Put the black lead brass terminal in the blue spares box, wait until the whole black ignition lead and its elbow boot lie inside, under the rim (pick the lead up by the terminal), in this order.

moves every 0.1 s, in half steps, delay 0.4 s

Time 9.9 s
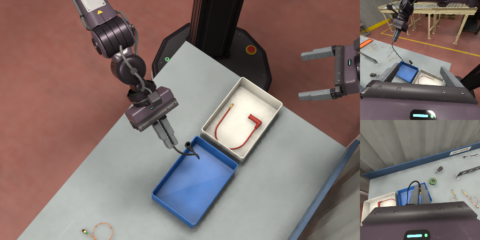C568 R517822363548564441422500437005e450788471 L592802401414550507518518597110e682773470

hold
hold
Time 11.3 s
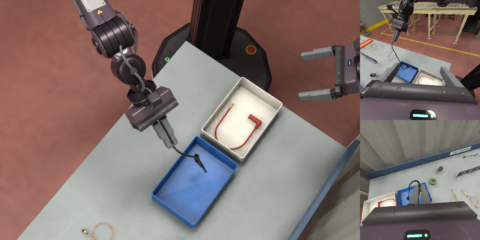C568 R517822363548564441422500437005e450788471 L592802401414550507518518597110e682773470

hold
hold
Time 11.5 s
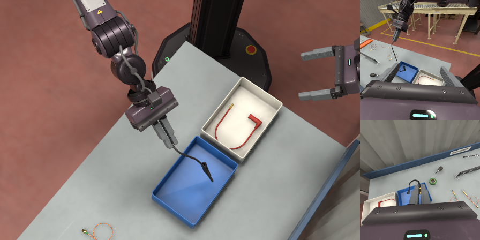C568 R517822363548564441422500437005e450788471 L592802401414550507518518597110e682773470

hold
hold
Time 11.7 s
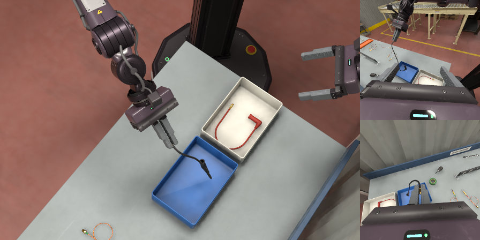C568 R517822363548564441422500437005e450788471 L592802401414550507518518597110e682773470

hold
hold
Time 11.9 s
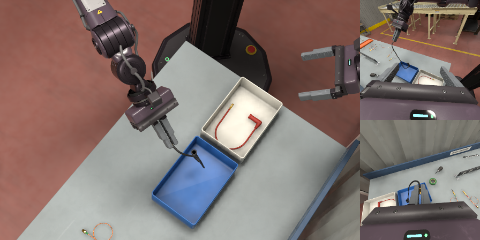C568 R517822363548564441422500437005e450788471 L592802401414550507518518597110e682773470

hold
hold
